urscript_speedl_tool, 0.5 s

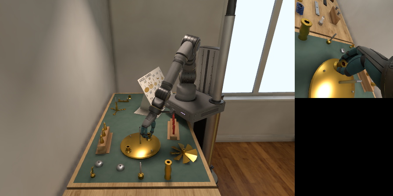R -1 506 691, 0 100 0, -75 0 -66, 14, tips 12 25 104, 20 52 106, 5 52 105. Base. Camera 1414, -1 40 92, 100 1 0

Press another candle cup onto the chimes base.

speedl(in_tool([0.011, -0.007, 0.078, 0.00, 0.01, -0.08]), a=5)
rq_move(254)
set_thumb([0.000, 0.000, 0.000])
set_index([0.000, 0.000, 0.000])
set_middle([0.000, 0.000, 0.000])
set_base([0.000, 0.000, 0.000])
